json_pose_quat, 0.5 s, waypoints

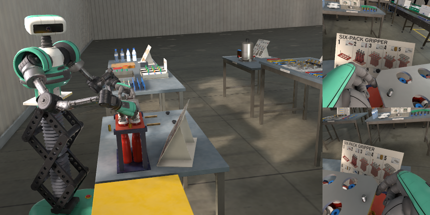R 568 -306 310, -21 66 -72, 95 30 0, 32, tips 15 14 124, 15 79 125, 7 43 74, -10 40 67, -21 39 60. L 490 -41 310, 21 -67 -72, -95 -30 0, 32, tips 15 -14 124, 15 -79 125, 6 -43 74, -10 -40 66, -21 -39 60. Base. Camera 1014 -1834 799, -17 94 -28, 99 16 -5
{"right": {"position": [0.568, -0.306, 0.310], "rotation": [0.300, -0.549, -0.749, -0.218], "gripper": 0.032, "thumb": [0.015, 0.014, 0.124], "index": [0.015, 0.079, 0.125], "middle": [0.007, 0.043, 0.074], "ring": [-0.010, 0.040, 0.067], "little": [-0.021, 0.039, 0.060]}, "left": {"position": [0.490, -0.041, 0.310], "rotation": [0.223, 0.747, -0.549, 0.302], "gripper": 0.032, "thumb": [0.015, -0.014, 0.124], "index": [0.015, -0.079, 0.125], "middle": [0.006, -0.043, 0.074], "ring": [-0.010, -0.040, 0.066], "little": [-0.021, -0.039, 0.060]}, "base": [0.000, 0.000, 0.000]}

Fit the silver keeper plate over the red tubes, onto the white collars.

{"right": {"position": [0.568, -0.306, 0.285], "rotation": [0.299, -0.548, -0.750, -0.220], "thumb": [0.015, 0.013, 0.124], "middle": [0.006, 0.043, 0.075], "ring": [-0.010, 0.040, 0.066], "little": [-0.022, 0.040, 0.059]}, "left": {"position": [0.490, -0.041, 0.285], "gripper": 0.031, "thumb": [0.017, -0.014, 0.124], "index": [0.015, -0.079, 0.126], "middle": [0.006, -0.044, 0.074]}}
